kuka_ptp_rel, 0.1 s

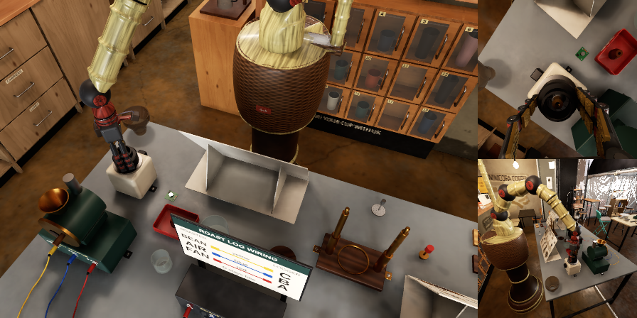R joints 33 42 27 72 1 40 15, 594 -360 161, 0 2 -100, 75 66 1, 80. Torso joints 417. Camera 1122 297 1062, -57 -25 -78, -38 92 -2

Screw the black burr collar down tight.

PTP_REL {A1 0.02, A2 -0.14, A3 0.14, A4 0.10, A5 0.10, A6 -0.30, A7 12.17}
GRIP(74.3)
